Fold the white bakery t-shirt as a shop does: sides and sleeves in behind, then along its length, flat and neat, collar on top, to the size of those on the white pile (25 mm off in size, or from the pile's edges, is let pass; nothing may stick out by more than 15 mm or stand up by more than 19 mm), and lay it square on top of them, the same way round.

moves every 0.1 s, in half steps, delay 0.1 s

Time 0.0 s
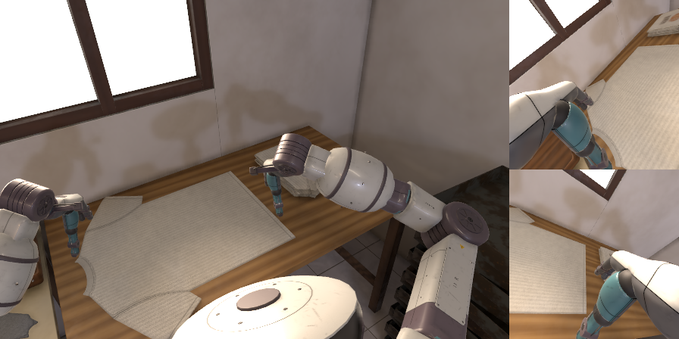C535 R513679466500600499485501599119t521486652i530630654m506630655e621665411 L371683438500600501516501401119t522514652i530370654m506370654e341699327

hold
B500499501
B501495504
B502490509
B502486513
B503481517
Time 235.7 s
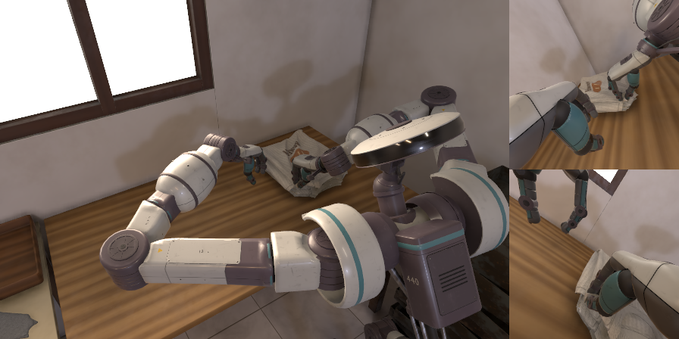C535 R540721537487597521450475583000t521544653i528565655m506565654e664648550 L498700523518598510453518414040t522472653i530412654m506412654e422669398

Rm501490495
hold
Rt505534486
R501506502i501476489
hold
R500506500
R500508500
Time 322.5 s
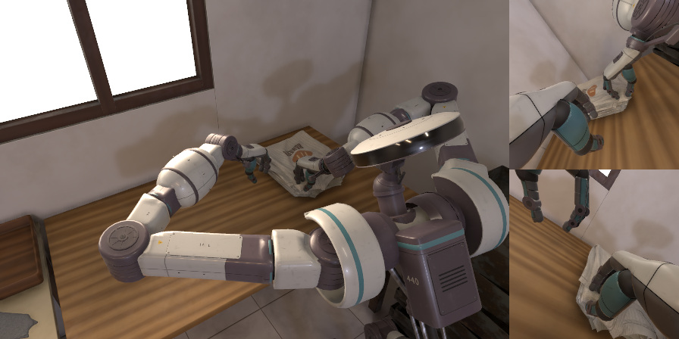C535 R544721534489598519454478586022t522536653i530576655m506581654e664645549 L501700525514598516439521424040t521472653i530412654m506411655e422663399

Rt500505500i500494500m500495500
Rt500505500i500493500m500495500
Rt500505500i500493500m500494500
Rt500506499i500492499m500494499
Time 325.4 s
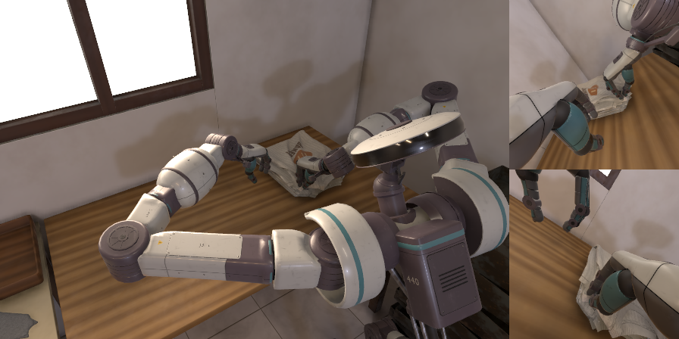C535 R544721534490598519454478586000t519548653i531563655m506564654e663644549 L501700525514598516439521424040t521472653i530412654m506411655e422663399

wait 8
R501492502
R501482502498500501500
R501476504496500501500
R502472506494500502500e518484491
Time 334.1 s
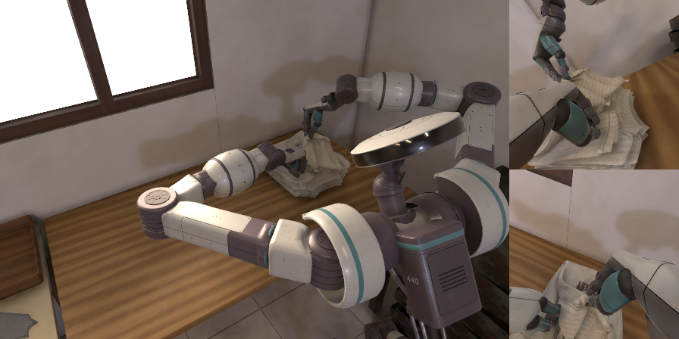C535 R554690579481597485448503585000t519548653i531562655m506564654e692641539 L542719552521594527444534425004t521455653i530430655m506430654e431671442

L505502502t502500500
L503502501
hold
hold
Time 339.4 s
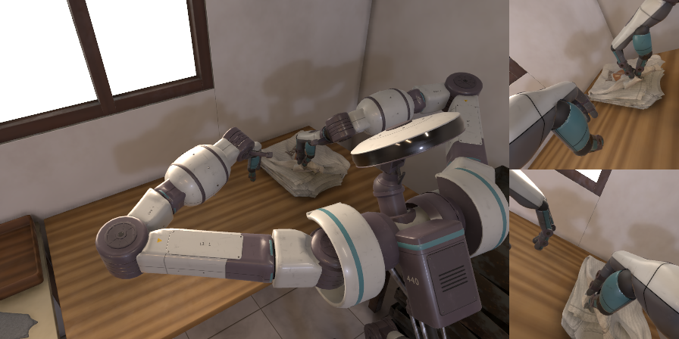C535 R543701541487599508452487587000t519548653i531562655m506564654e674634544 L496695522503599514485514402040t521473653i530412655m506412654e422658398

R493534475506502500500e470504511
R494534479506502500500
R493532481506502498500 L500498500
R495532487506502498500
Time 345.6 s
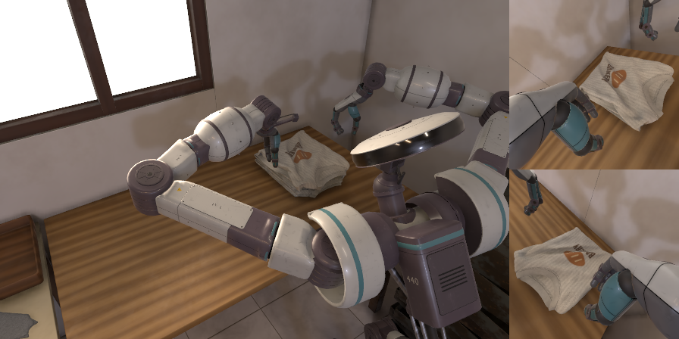C535 R595690583511597479423522559040t521528653i530588654m506589654e711646529 L516690536512597480511479403040t521473653i530412655m506412654e432644438

R528502524497496497500 L514498510493494498500
R516502515 L506498506
hold
L500500500
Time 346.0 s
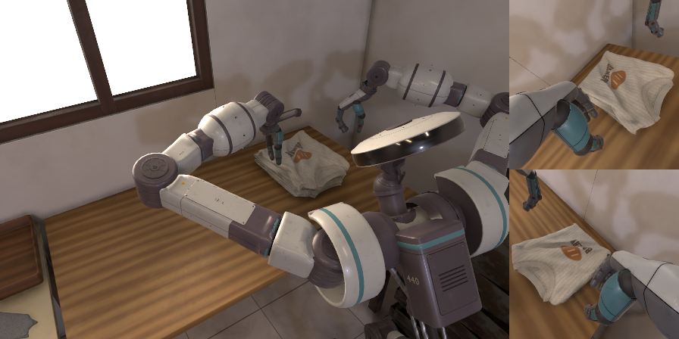C535 R599690587513597478422524558040t521528653i530588654m506589654e711647528 L518690537513597478514476404040t521473653i530412655m506412654e434643441

hold
hold
hold
R485502512t500503500i500497500m500497500 L496502518500498500500
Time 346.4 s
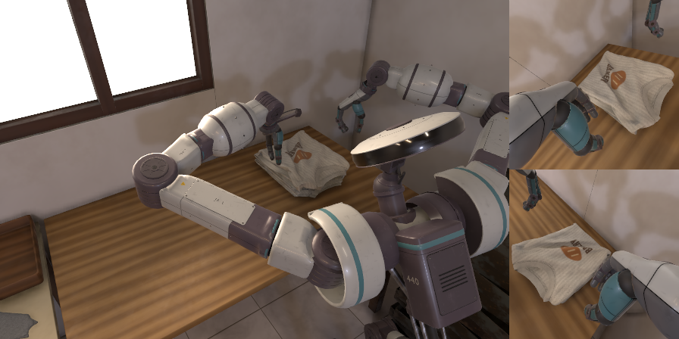C535 R599690586513597478422524558040t521528653i530588654m506589654e711647528 L518690537513597478514476404040t521473653i530412655m506412654e434643442

R468502522500502500500t500506500i500494500m500493500 L492502537e509498520
R458504532501504502500t500510500i500491500m500490500 L491506550499496498500e515496529
R455504535503504501500t500504500i500496500m500495500 L491508557e516498532
R454502538503504501500t500503500i500496500m500496500 L490506561500496500500
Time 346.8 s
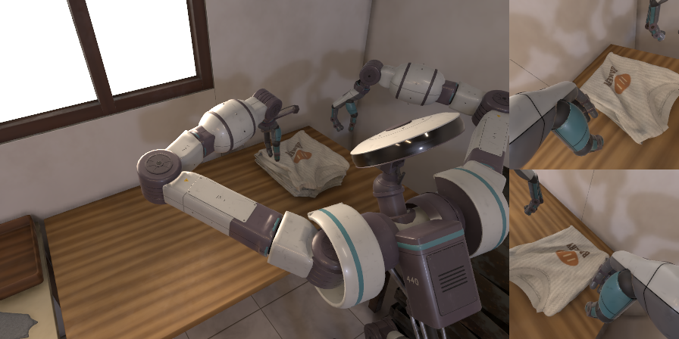C535 R591690593512597478423523560024t522535653i530581654m506580654e704646534 L516691547515596477516475404040t521473653i530412655m506412654e437642447

R450504537503504503500t500498500i500501500m499500500e456492525 L489506564
R449506540503504503500t500505499i500496499m500498499e452494526 L490510565502496499500
R447508543503506503500t500499500i500499500m500499500e451492524 L489512568502494499500
R447512543503506503500t500500501i500501500m501500500 L487514569502494499500
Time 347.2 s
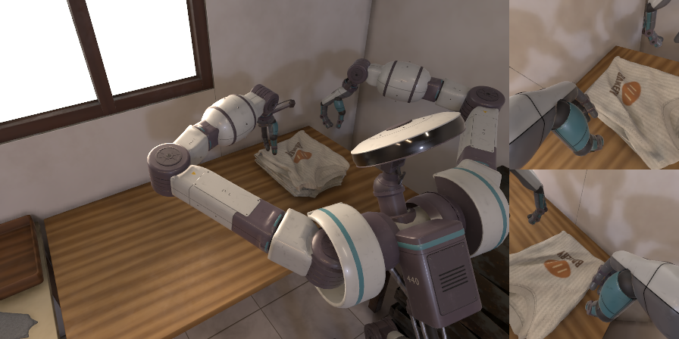C535 R581691600510597478424521562022t522537653i530579654m506579654e695645538 L514692560516596478518475405040t521473653i530412655m506412654e440643454

R447514541505506502500t500506499i500497500m500498500 L488516566500494500500
R449512540505506502500t500500501i500500501m500499500 L487518564500494500500
R452512539503506503500t500503499i500499500 L488520562502494499500e524506536
R456516537504506505500t500498500m500501500 L489520557502494499500
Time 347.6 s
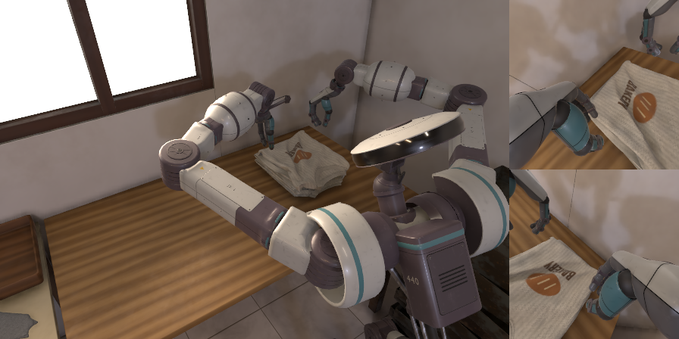C535 R569695610507598480427519566019t521538653i530578655m506578654e681645545 L511697576518596478523474406040t521473653i530412655m506412654e447646465

R459518534506506504500 L490520555502494499500
R464516530505506502500e467500510 L491522550502494499500
R467518527503506503500e469498509 L490522544503494501500e518506527
R471518525503504503500e472508510 L490522538503494501500
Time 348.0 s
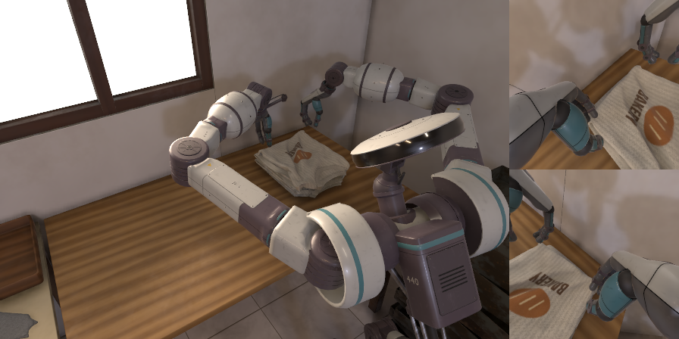C535 R561698616505598482430516569020t521538653i530578654m506578654e675646547 L509701586519596478526474407040t521473653i530412655m506412654e451648471

R476514522503504503500e476508509 L493518534502496499500
R481518518503504503500 L493524528500496500500
R483516517503504503500 L494522525500496500500
R485514512503504501500 L495516521
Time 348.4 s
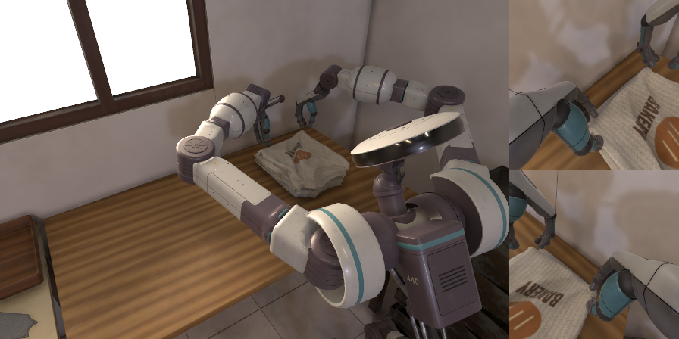C535 R555702622502599483432513572021t521537653i530578654m506578654e668648549 L507706594520596479529474408040t521473653i530412655m506412654e455650477

R489512510 L495514517502498499500
R494506506503502501500
L499502503
hold
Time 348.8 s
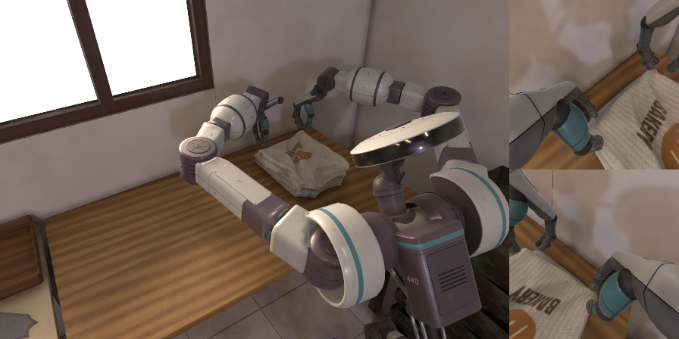C535 R554704623501599485433512573021t521537653i530578654m506578654e667649550 L507708596520596480530474408040t521473653i530412655m506412654e456652478

hold
R500508500 L501504502498498501500
R500514500 L499508503496498501500
R500518500 L498510505496498501500
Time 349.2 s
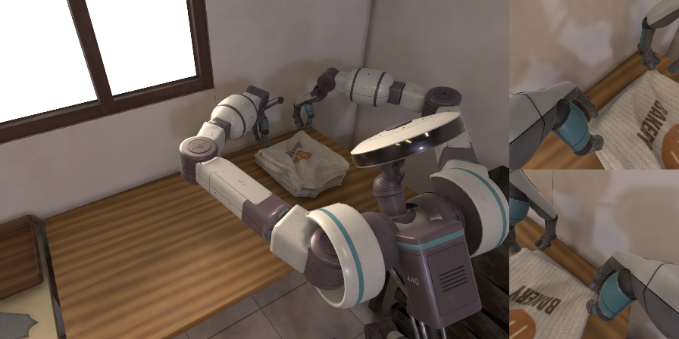C535 R554705623501599485433512573021t521537653i530578654m506578654e667649550 L507708596520596479531473409040t521473653i530412655m506412654e456652478

R501518502 L498512505494496500500
R500520500 L498512505494496500500
R499520503 L498514505494496502500
R499522503 L498516505494498502500
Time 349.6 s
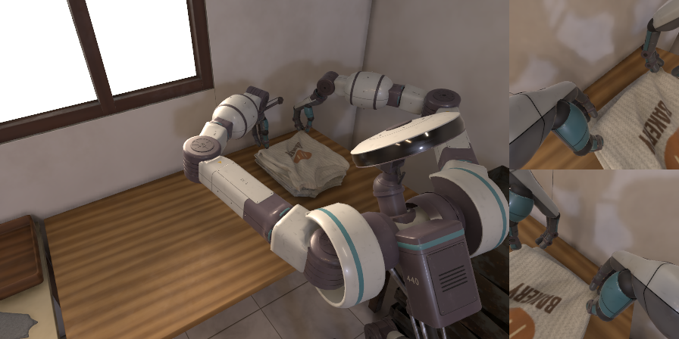C535 R554709623501599485433512573021t521537653i530578654m506578654e667652550 L506711597520595475534469411040t521473653i530412655m506412654e459653481

R499522503e498502501 L498516505492496501500
R499520503 L497516503492496501500
R499516503 L499516503494496500500
R498516501 L501516502494496500500
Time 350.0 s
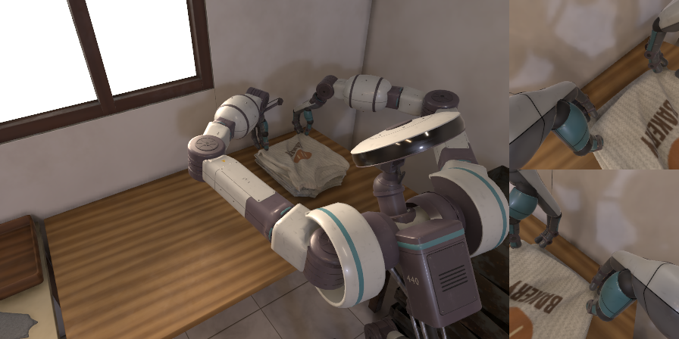C535 R554714624501599485433512573021t521537653i530578654m506578654e667653550 L505715598521593470536464414040t521473653i530412655m506412654e461654484

R497514503 L503516501494496502500
R497512503 L500516500494498502500
R497510503 L500514500494498500500
R497508503t500504500i500498500m500499500 L502512499494498500500
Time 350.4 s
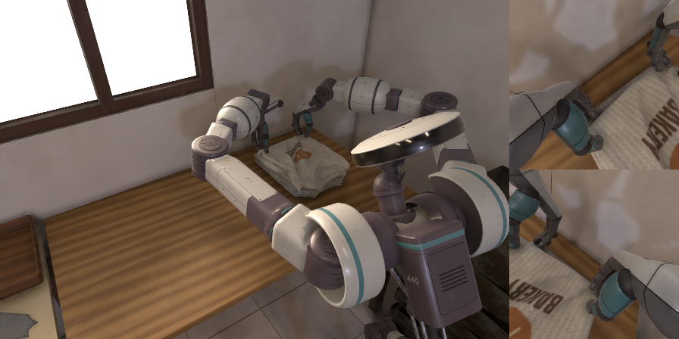C535 R553716625501599485433512573020t521537653i530578654m506578654e666654551 L506718598521592467538461416040t521473653i530412655m506412654e464655486

R499506503t501508498i500495498m500498499 L502510499496498501500
R500504500t501510497i500494498m500497499 Li500499500
Rt500507498i500496499
Rt500502500 Li500498500
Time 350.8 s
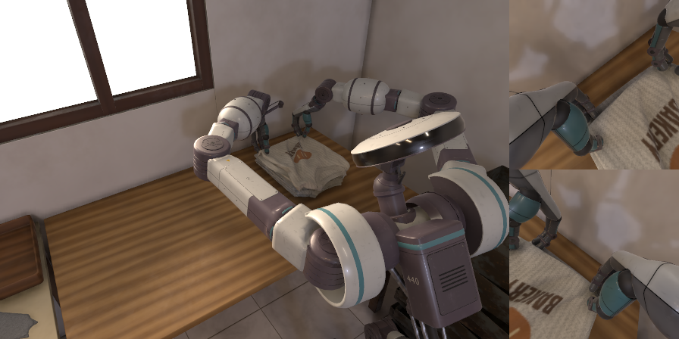C535 R553717625501599485433512573008t522546650i530573652m506576653e666655551 L506719598521591465539460417040t521473653i530413654m506412654e465656487

Ri500500501
Rt500498501i500501501m500500501
Rt500497501 Li500497501m500500501
hold
Rt499497501i500501500 Lt501498500i500500501m500501500
Rt499497501 L500504500t501495500i500504500m500505500
Ri500502501 Li500505500e499496498
Rt500498501 Lt500496500i500506500m500505500
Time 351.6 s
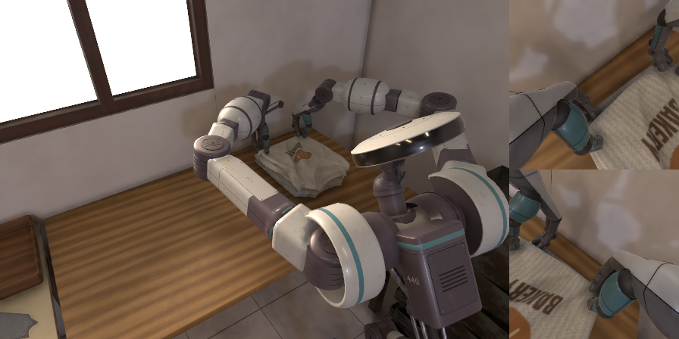C535 R553717625501599485433512573012t522543652i530574654m506576654e666655551 L506719598521591465539460417037t521471653i530414655m506413654e465656487

Lt500496500i500505500m500505500
Li500505500m500505500
Lt500496500i500505500m500505500
Ri500499500 Lt500496500i500505500m500505500
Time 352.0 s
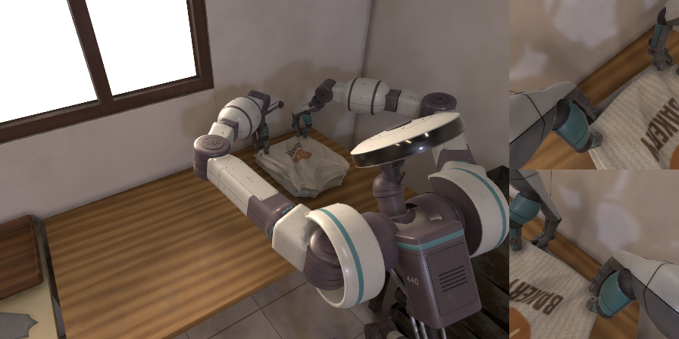C535 R553717625501599485433512573014t521541653i530575655m506576654e666655551 L506719597521591465539460417024t522466653i530422655m506421655e465655487

Lt500496500i500505500m500505500
Lt500496500i500506500m500505500
Rm500499501 Lt499496500i500506500m500505500
Lt499495500i500506500m500505500
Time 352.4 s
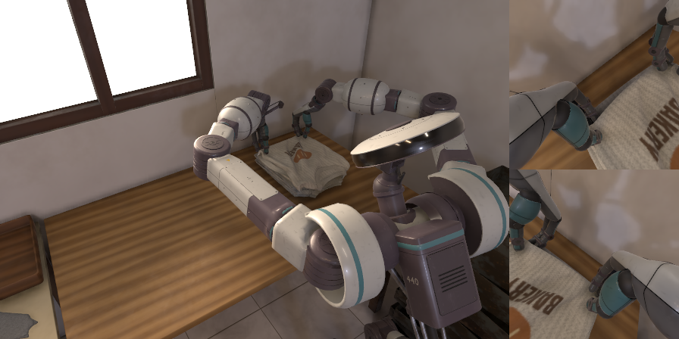C535 R553717625501599485433512573014t521541653i530574655m506575654e666655551 L506719598521591465539460417014t522462653i530427655m506427655e465655487

Rm500499500 Lt500495500i500507500m500505500
Rt500501500 Lt500494500i500507500m500506500
Lt500494500i500508499m500506500
Lt500492499i500508498m500506499
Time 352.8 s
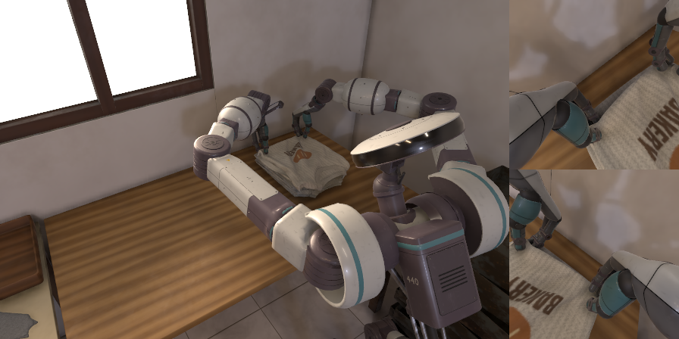C535 R553717625501599485433512573013t521541653i530574655m506574654e666655551 L506719598521591465539460417006t521459654i530432656m506432655e465655487

Lt500497499i500506498m500507499
Lt501485496i499511496m500505497
Lt503472491i499519493m501509495
Lt504461485i498525489m501511493
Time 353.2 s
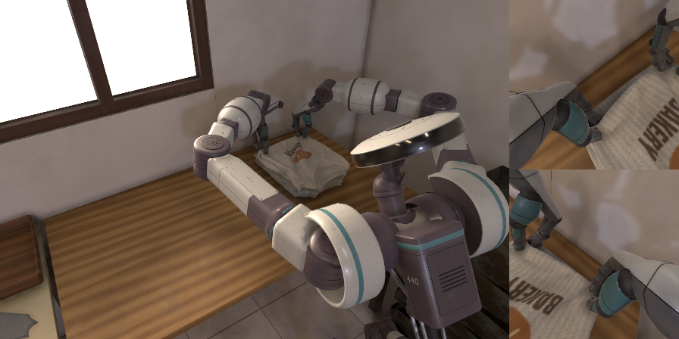C535 R553717625501599485433512573012t522541653i530574655m506574654e666655551 L506719598521591465539460417004t521460655i530436655m505435655e465655487

Lt504461484i497526488m501512493
R498502501 Li495524489m501513493
hold
R499502503 L499504498
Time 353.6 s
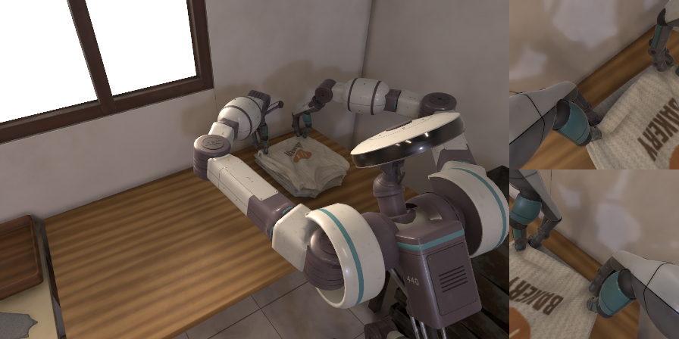C535 R553717625501599485433512573012t522541653i530574655m506574654e665655551 L506719598521591465539460417002t521459655i531437655m505435655e465655487

R501502502
hold
R500502500
R499502503 L502504499
hold
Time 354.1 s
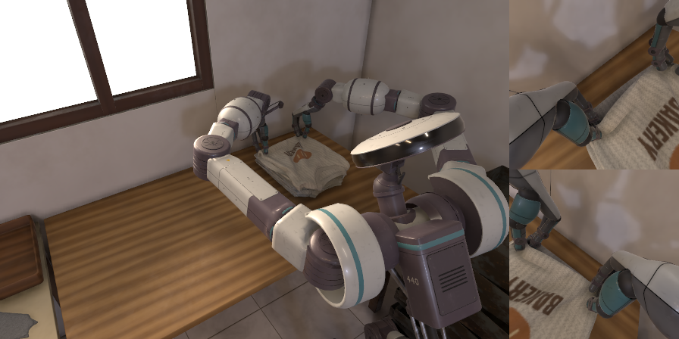C535 R553718625501599485433512573012t522541653i530574655m506574654e665655551 L506719597521591465539460417002t522458654i532437655m505434655e464655486

R498502501
R500504500
L501504497
R501502502
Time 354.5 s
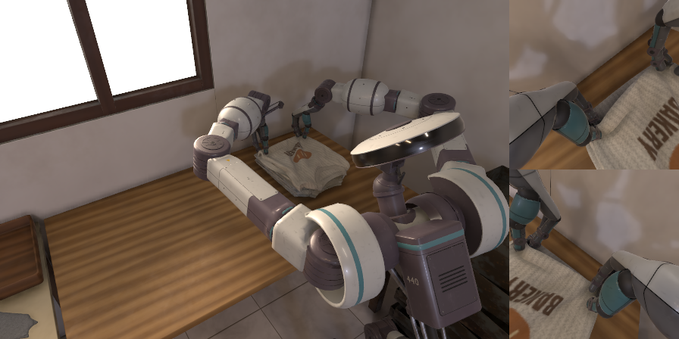C535 R552718625501599485433512573012t522541653i530574655m506574654e665655551 L506719597521591465539460417002t522458654i532437655m505434655e464655486

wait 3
L500502500
R498502501 L499500503
L499498503
L499498504
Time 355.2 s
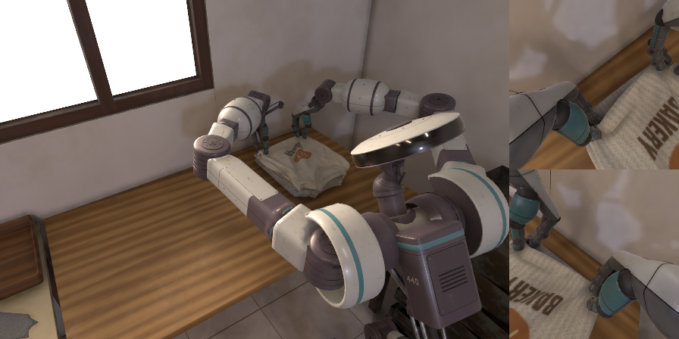C535 R552718625501599485433512573012t522541653i530574655m506574654e665656551 L506719597521591465539459417002t522458654i532437655m505434655e465655487

R501500502 L498496505
L496496506
L496496508
L496496508
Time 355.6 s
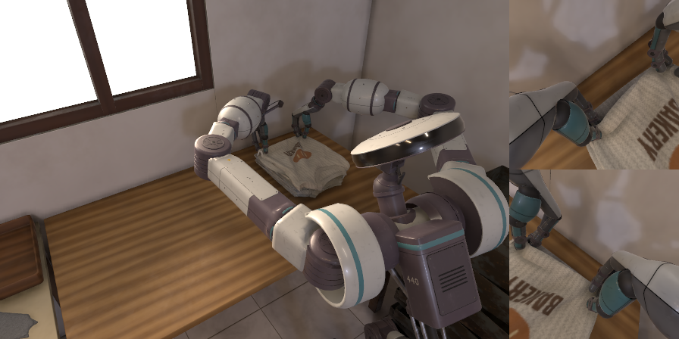C535 R552718625501599485433512573012t522541653i530574655m506574654e665656551 L505718598521591465539459417002t522458654i532437655m505434655e465655487

L495498510
L495498510
R499502503 L497498510
L495498510
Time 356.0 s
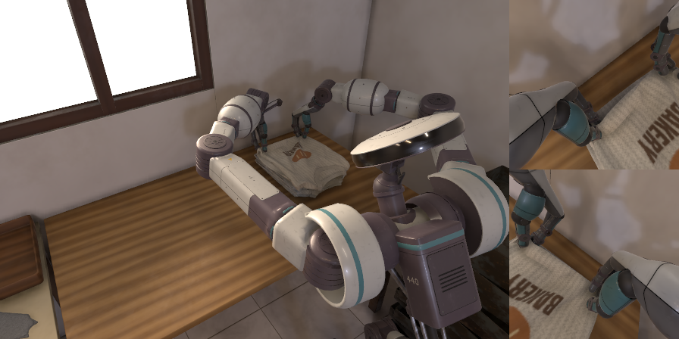C535 R552718625501599485433512573012t522541653i530574655m506574654e665656551 L504718600521591465539459417002t522458654i532437655m505434655e467655489

L496500512
L496500512
L493500511
L493502511
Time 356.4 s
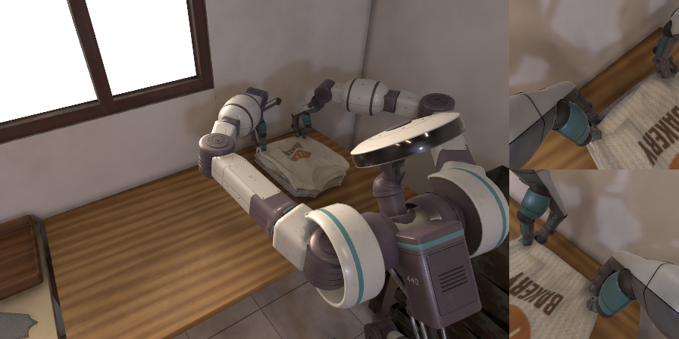C535 R552718626501599485433512573012t522541653i530574655m506574654e665656551 L503718603521591465539459417002t522458654i532437655m505434655e469656490

L495502510
L497502510
L497502510
L496502508e509492507
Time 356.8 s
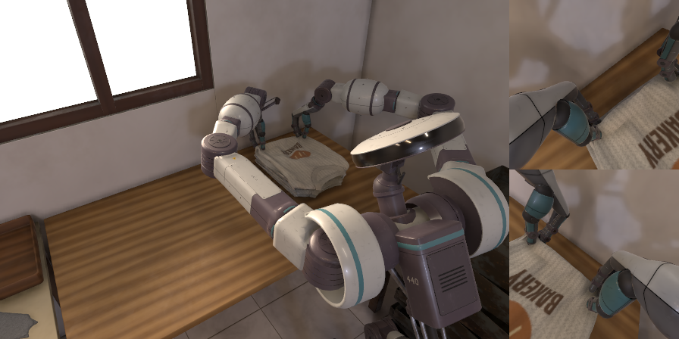C535 R552718626501599485433512573012t522541653i530574655m506574654e665656551 L503718605521591465539459417002t522458654i532437655m505434655e470656491

R498500501 L498500505e506492504
hold
R500502500
hold
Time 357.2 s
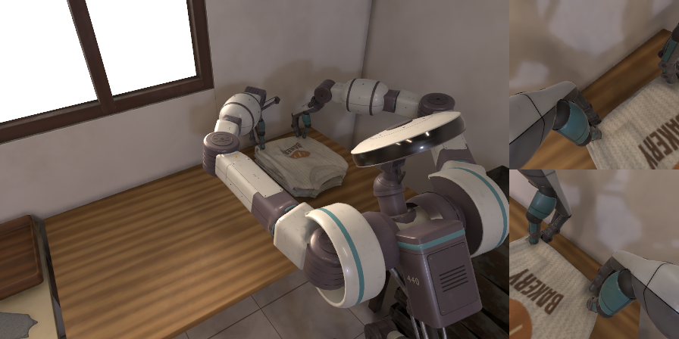C535 R552718626501599485433512573012t522541653i530574655m506574654e664655551 L502718606521591465539459417002t522458654i532437655m505434655e471656492

hold
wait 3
L498502501t503465486i497521490m501511494
Lt502481493i498505497m501500497
L499502503503500501500t500499498i499489499m501489499
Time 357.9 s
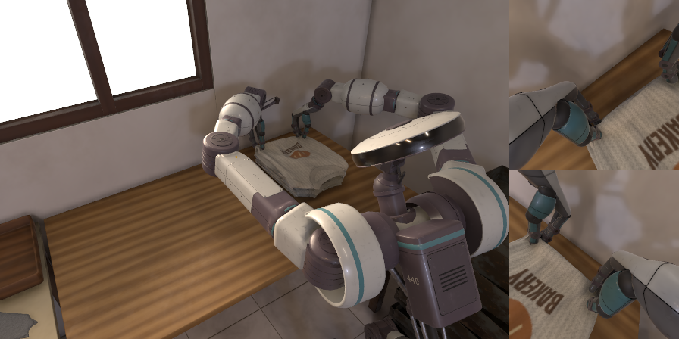C535 R552718626501599485433512573012t522541653i530574655m506574654e664655551 L502718606521591465539460417003t521458654i530436655m505434655e471656492

L497504503t500507499i500491498m501486499
L497504503503500501500t500510500i500484499m500487500
L497504503503500503500t500510500i500487499
L499504504505500502500t500503500i500493500m500498500
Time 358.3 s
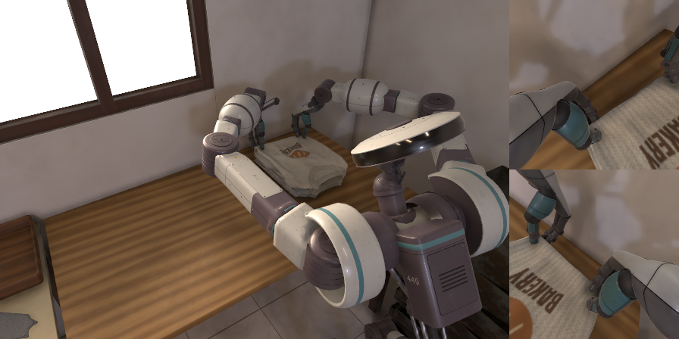C535 R552718626501599485433512573012t522541653i530574655m506574654e664655551 L502719606520592467540461417023t521464653i530422654m506419654e470656491

L499504504i500500501
L499504503503500501500i500502501
L499502503503500503500t500499500m500501500
L499502503i500501500
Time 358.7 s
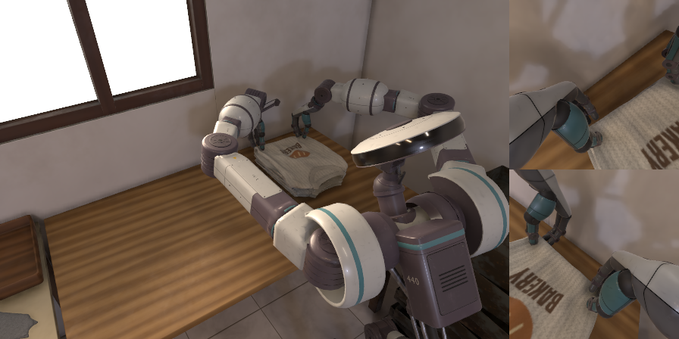C535 R552718626501599485433512573012t522541653i530574655m506574654e664655551 L501720607519593469540464416027t521466653i530419655m506419654e470656491

L499502503503500501500
hold
Lt500499500
hold
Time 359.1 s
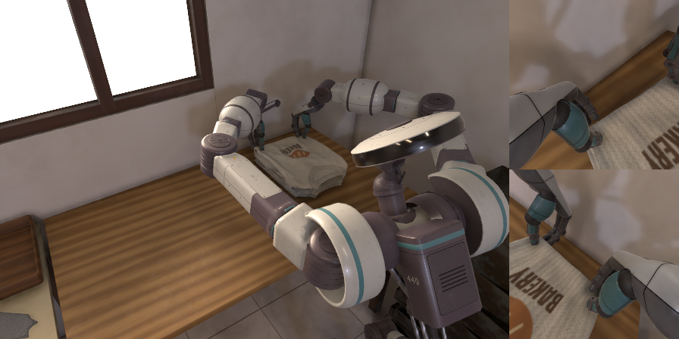C535 R552718626501599485433512573012t522541653i530574655m506574654e664655551 L501720608518594471541466415026t521465653i530419655m506419654e470656491

hold
R500494500 L500494500
R500488500499498498500 L500488500500502500500t500499500
R500484500 L500482500502504499500
R500482500497498499500 L500482500502504499500
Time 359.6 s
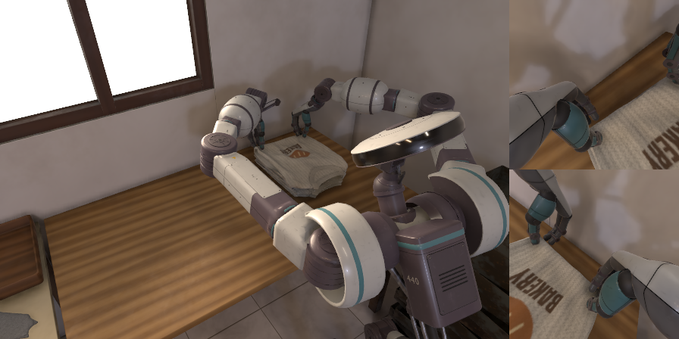C535 R552716626502599484432513572012t522541653i530574655m506574654e664655551 L501718608518594471539466414025t521465653i530419655m506419654e469655490

R500480500 L500480500502504499500
R500480500499496498500 L500480500502504499500
R502478499499496498500t500497500i500504500m500504500e494484500 L499478498502504499500
R501476497t500496500 L499476496502504499500e497484497
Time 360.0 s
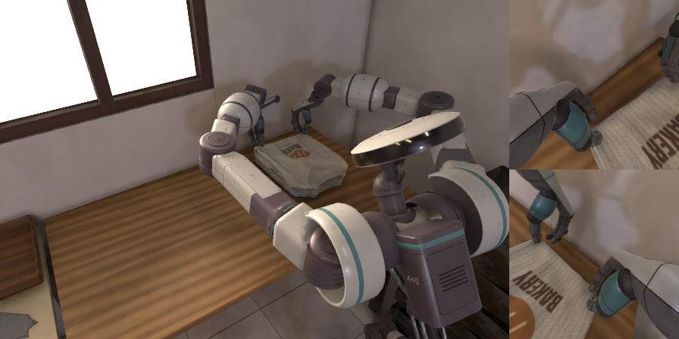C535 R552712626503599483431514571013t521541653i530575655m506575654e663653551 L501713608517594472536467413025t521464653i530419655m506419654e468654490

R503474497497498499500 L500476494502504499500
R505474496497496499500 L502472493502504499500
R506478494499496498500 L503478490502506499500
R506476494499496498500 L504474488502506499500
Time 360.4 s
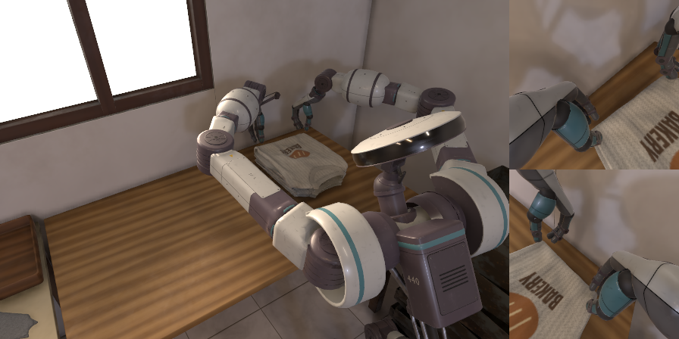C535 R553706625504598482429515569020t521538653i530578655m506578654e663650550 L501708606516595473533469411025t521464653i530419655m506419654e467651488

R510474492497496499500 L505474483502506499500
R515474488497496499500 L505474479502506499500
R518474485497496497500 L505474473502506499500
R521476482497496497500 L507474468501506497500
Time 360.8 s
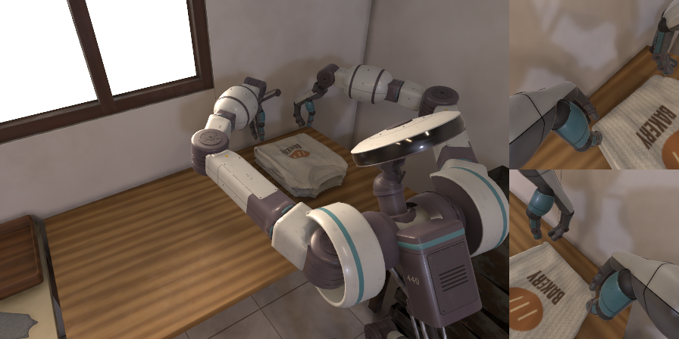C535 R556701622506598481427518567020t521537653i530578655m506578654e665648550 L502702602515595474529470409025t521464653i530419655m506419654e463649484

R524478478499496498500 L509476461501506497500e473482472
R530480476499496498500 L511478455502506499500
R535480472497496499500 L513478448502506499500
R535480468497496499500 L514478444502506499500
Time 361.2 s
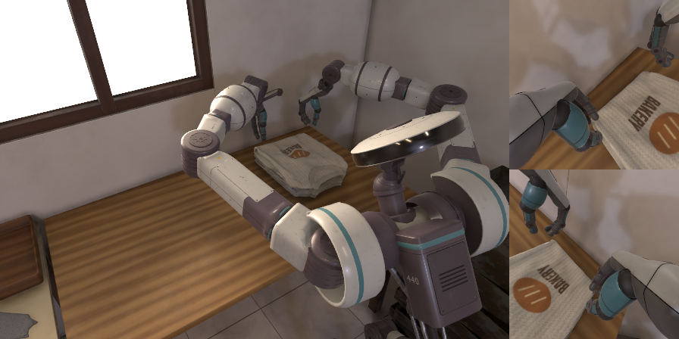C535 R563696617508598481426519564020t521537653i530578655m506578654e672646548 L505697592514596475525472407025t521464653i530419655m506419654e456646476

R541484466497496497500e541490485 L514480438501506497500
R546484462497496497500e548490480 L515484431501504497500e465486455
R549486459497496497500e552492479 L516486426499504498500
R552486456497496499500e554496478 L519482423500506500500
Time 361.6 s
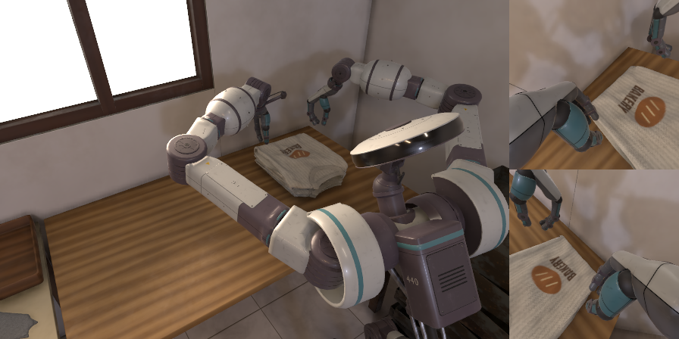C535 R572692609510597480424521562020t521537653i530578655m506578654e683644544 L508694577514596477521474406025t521464653i530419655m506419654e448643466

R554492455497496499500e557498475 L519488418500506500500
R556494454497496499500 L519492417499504498500
R556494454 L519492417499504498500
R556496454497498497500 L521494416499504498500
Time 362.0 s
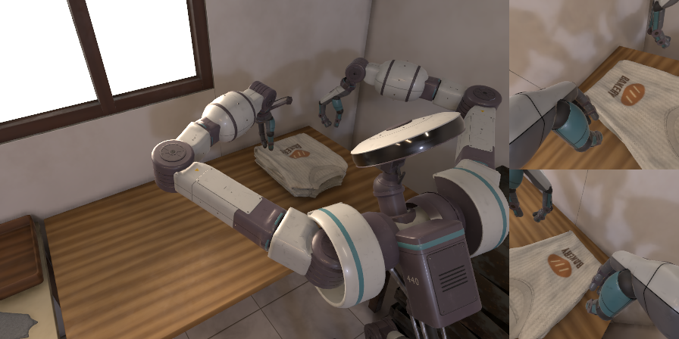C535 R584691599511597480423521560020t521537653i530578655m506578654e697645537 L513691559513597477518475405025t521464653i530419655m506419654e441642455

R554496455495498498500 L520494420499504498500e473496450
R551498458 L519494423499504498500e476494451
R550498461497498499500 L518496427499504498500e481498458
R543498465 L515496437e482500462
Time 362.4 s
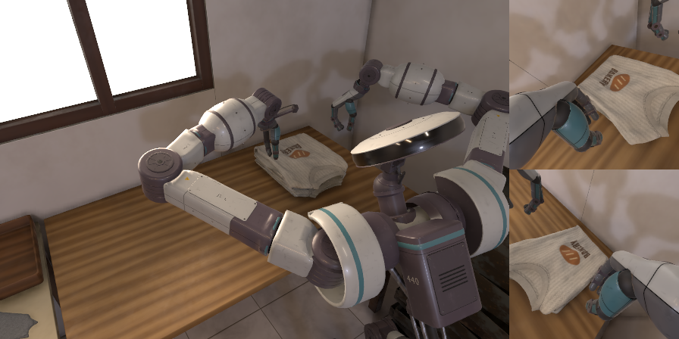C535 R596690589512597478422523558020t521537653i530578655m506578654e708647531 L517690542514597478515477404025t521464653i530419655m506419654e435642444

R524500478497498499500 L507498461
L502500489
R499502503
hold
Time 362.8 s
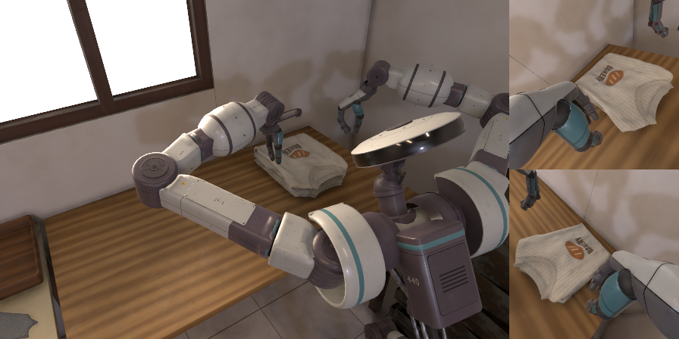C535 R599690586513597478422524557020t521537653i530578655m506578654e711648529 L518690537514597478514476404025t521464653i530419655m506419654e434642441

R500500500
hold
R501498497 L501498497
R499498498
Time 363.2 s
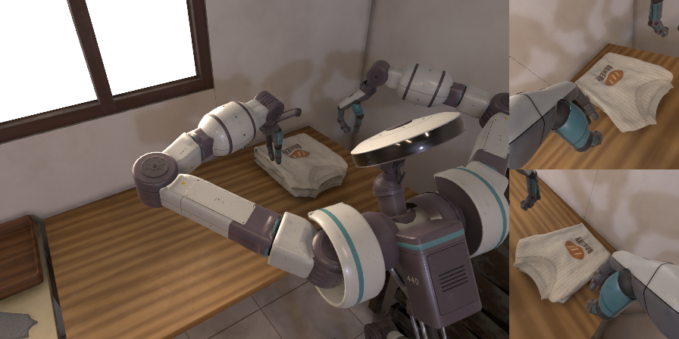C535 R599690586513597477422524557020t521537653i530578655m506578654e711648529 L518690537514596478514476404025t521464653i530419655m506419654e434642441

hold
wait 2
R500506500500502500500t500497500i500503500m500504500 L498506501t500504500i500497500m500497500
R499512503503504501500t500493500i500507500m500507500 L495510504503498501500t500507500i500493500m500493500
R497516503503504503500t500490500i500510500m500510500 L494514506504496501500t500510500i500490500m500490500
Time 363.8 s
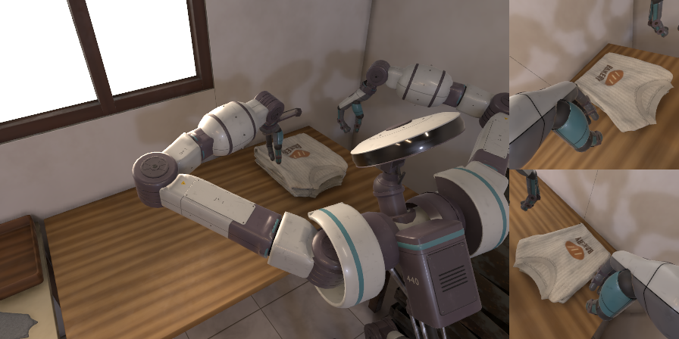C535 R599690586513597477422524558023t521536653i530580655m506580654e711648529 L518691537514597478514476404028t521466653i530418655m506418654e434642441

R497516503501504504500t500489500i500511500m500511500 L496516506504494499500t500511500i500489500m500489500
R499518504501506504500t500489500i500511500m500511500 L496516506502494499500t500512500i500489500m500489500
R498520505501508504500t500489500i500511500m500511500e505500496 L495516508503494501500t500512500i500489500m500489500
R498522505501508504500t500488500i500511500m500511500 L495518508504492501500t500512500i500489500m500489500
